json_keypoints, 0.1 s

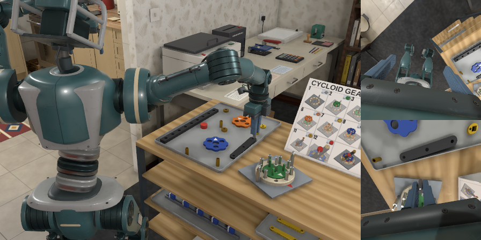R 144 -619 128, 0 0 -100, 76 -65 0, 11. L 351 28 371, 0 0 -100, 0 -100 0, 110. Base. Camera -989 -369 780, 88 2 -47, 2 -100 -1
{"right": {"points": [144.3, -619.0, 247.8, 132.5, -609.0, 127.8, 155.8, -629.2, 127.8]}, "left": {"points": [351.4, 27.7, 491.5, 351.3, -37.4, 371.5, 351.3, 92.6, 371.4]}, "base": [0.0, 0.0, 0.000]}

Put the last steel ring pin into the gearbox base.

{"right": {"points": [84.1, -638.8, 256.5, 75.4, -632.2, 136.6, 90.3, -645.6, 136.5]}, "left": {"points": [351.0, 27.6, 491.9, 351.0, -37.4, 371.9, 351.0, 92.6, 371.8]}, "base": [-0.1, 0.2, 0.000]}
